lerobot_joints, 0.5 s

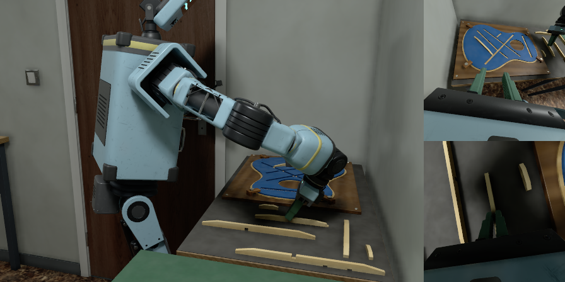R joints 53 76 -67 89 -78 86 -132, 298 -467 876, -37 31 -87, 64 77 0, 8. L joints 23 32 -12 137 58 -80 172, 390 137 1060, 47 -66 -59, -82 -57 -1, 36. Torso joints 511. Base. Camera -332 -1341 1360, 39 89 -24, 92 -40 0
{"right_j1.pos": 52.6, "right_j2.pos": 75.7, "right_j3.pos": -67.1, "right_j4.pos": 89.0, "right_j5.pos": -77.8, "right_j6.pos": 85.9, "right_j7.pos": -132.3, "right_grip.pos": 7, "left_j1.pos": 23.4, "left_j2.pos": 31.8, "left_j3.pos": -11.7, "left_j4.pos": 137.0, "left_j5.pos": 58.4, "left_j6.pos": -80.4, "left_j7.pos": 172.1, "left_grip.pos": 33, "t1.pos": 510.5, "forward.pos": 0.0, "left.pos": 0.0, "turn_left.pos": 0.0}

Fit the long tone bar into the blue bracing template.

{"right_j1.pos": 56.0, "right_j2.pos": 77.8, "right_j3.pos": -64.0, "right_j4.pos": 93.6, "right_j5.pos": -75.2, "right_j6.pos": 89.3, "right_j7.pos": -122.8, "right_grip.pos": 0, "left_j1.pos": 23.4, "left_j2.pos": 31.8, "left_j3.pos": -11.7, "left_j4.pos": 137.0, "left_j5.pos": 58.4, "left_j6.pos": -80.4, "left_j7.pos": 172.1, "left_grip.pos": 33, "t1.pos": 510.6, "forward.pos": -0.2, "left.pos": 0.0, "turn_left.pos": 0.0}
